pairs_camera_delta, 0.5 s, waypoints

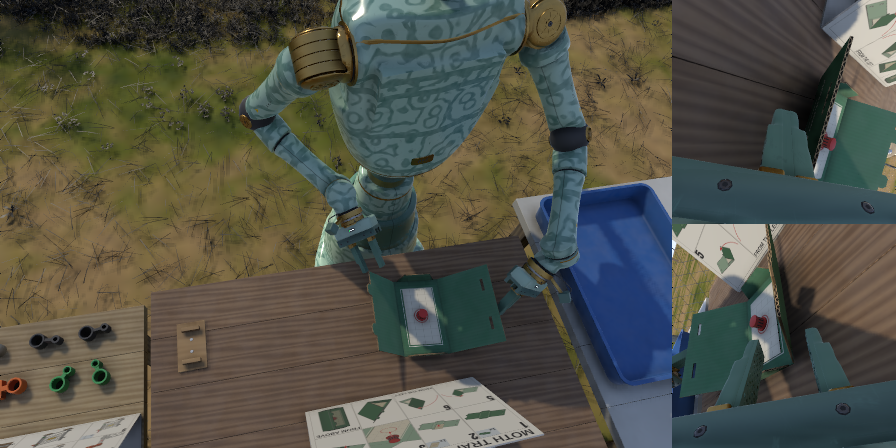R 94 107 1197, 41 91 3, -80 34 49, 40. L 415 217 1170, -56 75 34, -69 -20 -69, 0. Base. Camera 1972, 5 -48 -88

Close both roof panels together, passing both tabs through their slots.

R: position x=+3 y=+9 z=+1 rotation rx=-0.5 ry=+0.5 rz=-0.1 | L: position x=+0 y=+0 z=+0 rotation rx=+0.0 ry=+0.0 rz=-0.1 | base forward=+0 left=+0 turn_left=+0.0
